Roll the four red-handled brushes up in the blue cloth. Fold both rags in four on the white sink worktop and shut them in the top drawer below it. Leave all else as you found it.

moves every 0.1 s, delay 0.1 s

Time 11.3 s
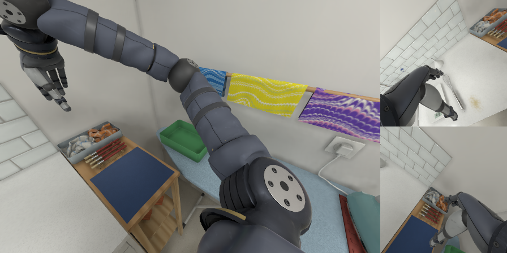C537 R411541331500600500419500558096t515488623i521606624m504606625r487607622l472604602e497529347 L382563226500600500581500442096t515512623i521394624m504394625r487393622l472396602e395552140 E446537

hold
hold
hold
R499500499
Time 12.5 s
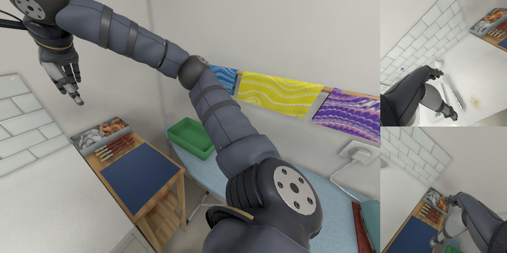C539 R421540339500600500424500565096t515488623i521606624m504606625r487607622l472604602e508529347 L383562237500600500576500435096t515512623i521394624m504394625r487393622l472396602e386551151 E451539

E604526
E582520
hold
hold
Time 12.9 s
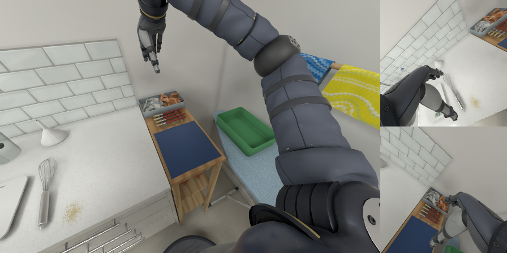C545 R475538363500600500458500591096t515488623i521606624m504606625r487607622l472604602e557526334 L398560286500600500542500409096t515512623i521394624m504394625r487393622l472396602e365549206 E475545

hold
hold
hold
hold
hold
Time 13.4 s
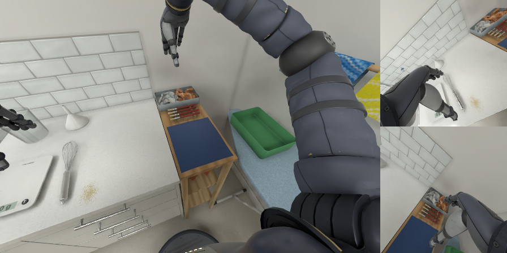C546 R485537365500600500465500594096t515488623i521606624m504606625r487607622l472604602e565526330 L402560294500600500535500406096t515512623i521394624m504394625r487393622l472396602e364549217 E480546

hold
R498501499499500501500
R494502497498500504500
R489504495496501508500e502502500
R485505493493501511500e503502500
R480505490490501515500e503504501
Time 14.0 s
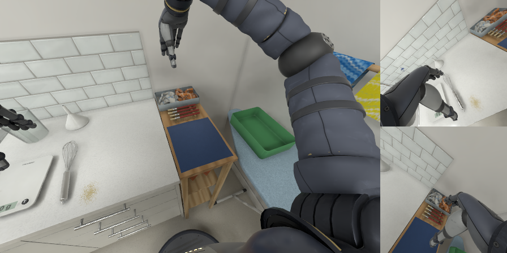C546 R481538364492600495466502594096t515488623i521606624m504606625r487607622l472604602e565527330 L402560294500600500535500406096t515512623i521394624m504394625r487393622l472396602e364549217 E480546

R476505486487502518500e503506502
R473504483483504521500e504508502
R470501480479505524500e506508501
R469498477475506526500e506508501
